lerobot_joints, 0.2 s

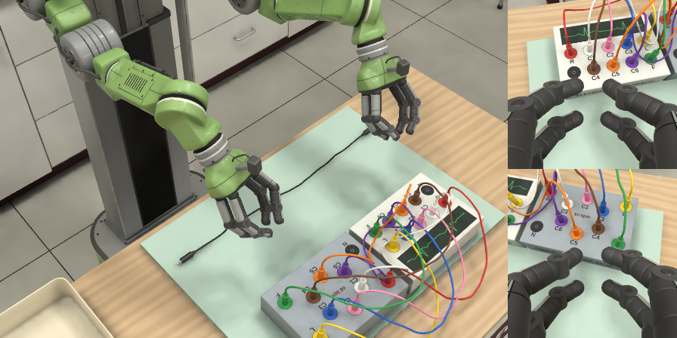R joints 2 -25 84 50 34 -82 98, 631 -170 181, 63 15 -77, 23 -97 0, 17, tips 18 -16 146, 18 17 147, -18 17 147, -18 -17 147. L joints 2 -18 68 64 36 -89 102, 635 178 180, 63 -14 -76, -22 -98 0, 17, tips 18 17 147, 18 -16 147, -18 -16 146, -18 16 147. Torso joints 816. Base. Camera 1128 -628 1082, -50 44 -75, 67 75 -1
{"right_j1.pos": 1.6, "right_j2.pos": -25.0, "right_j3.pos": 83.5, "right_j4.pos": 50.0, "right_j5.pos": 34.0, "right_j6.pos": -82.5, "right_j7.pos": 98.4, "right_grip.pos": 13, "right_thumb_x.pos": 18.5, "right_thumb_y.pos": -16.1, "right_thumb_z.pos": 146.4, "right_index_x.pos": 18.4, "right_index_y.pos": 16.6, "right_index_z.pos": 146.6, "right_middle_x.pos": -18.4, "right_middle_y.pos": 16.9, "right_middle_z.pos": 146.6, "right_ring_x.pos": -18.4, "right_ring_y.pos": -16.6, "right_ring_z.pos": 147.0, "left_j1.pos": 2.3, "left_j2.pos": -17.8, "left_j3.pos": 67.8, "left_j4.pos": 64.0, "left_j5.pos": 36.2, "left_j6.pos": -89.0, "left_j7.pos": 101.8, "left_grip.pos": 13, "left_thumb_x.pos": 18.2, "left_thumb_y.pos": 16.5, "left_thumb_z.pos": 146.6, "left_index_x.pos": 18.4, "left_index_y.pos": -16.2, "left_index_z.pos": 146.7, "left_middle_x.pos": -18.4, "left_middle_y.pos": -16.5, "left_middle_z.pos": 146.3, "left_ring_x.pos": -18.4, "left_ring_y.pos": 16.5, "left_ring_z.pos": 146.6, "t1.pos": 815.6, "forward.pos": 0.0, "left.pos": 0.0, "turn_left.pos": 0.0}

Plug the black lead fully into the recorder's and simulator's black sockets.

{"right_j1.pos": 6.3, "right_j2.pos": -19.0, "right_j3.pos": 83.4, "right_j4.pos": 43.7, "right_j5.pos": 46.1, "right_j6.pos": -97.5, "right_j7.pos": 89.4, "right_grip.pos": 13, "right_thumb_x.pos": 18.5, "right_thumb_y.pos": -16.2, "right_thumb_z.pos": 146.4, "right_index_x.pos": 18.4, "right_index_y.pos": 16.9, "right_index_z.pos": 146.7, "right_middle_x.pos": -18.4, "right_middle_y.pos": 17.0, "right_middle_z.pos": 146.7, "right_ring_x.pos": -18.4, "right_ring_y.pos": -16.5, "right_ring_z.pos": 147.2, "left_j1.pos": 7.3, "left_j2.pos": -13.2, "left_j3.pos": 69.9, "left_j4.pos": 56.4, "left_j5.pos": 49.0, "left_j6.pos": -103.6, "left_j7.pos": 92.6, "left_grip.pos": 13, "left_thumb_x.pos": 18.2, "left_thumb_y.pos": 16.5, "left_thumb_z.pos": 146.6, "left_index_x.pos": 18.4, "left_index_y.pos": -15.9, "left_index_z.pos": 146.7, "left_middle_x.pos": -18.4, "left_middle_y.pos": -17.0, "left_middle_z.pos": 146.4, "left_ring_x.pos": -18.4, "left_ring_y.pos": 16.4, "left_ring_z.pos": 146.6, "t1.pos": 818.4, "forward.pos": -0.1, "left.pos": 0.0, "turn_left.pos": 0.0}
